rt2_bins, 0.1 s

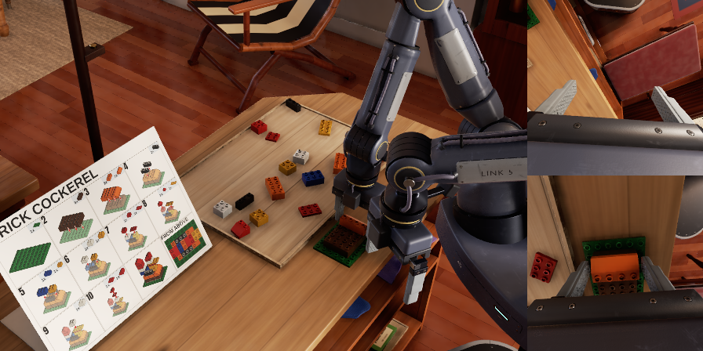R 307 -287 38, 0 0 -100, -50 86 0, 74. L 444 41 269, 0 0 -100, 0 100 0, 110. Base. Camera 929 653 1084, -30 -71 -64, -92 38 1

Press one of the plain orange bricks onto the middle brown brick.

0 128 128 133 128 128 128 83 128 128 128 128 128 128 0 128 128 128
